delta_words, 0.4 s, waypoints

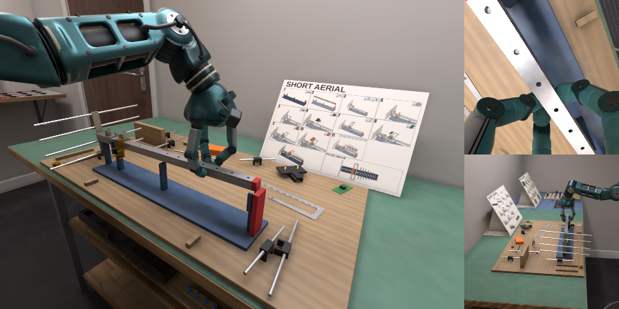R -34 198 418, 1 100 1, -100 1 5, 8, tips 0 -5 151, 22 13 151, -5 3 151. Base. Camera 315, 2 38 93, 100 -5 0

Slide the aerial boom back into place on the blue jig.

R right 3 down 10 near 3 tipaway 0 open 11t500522484i468482480m529483474 B500500500
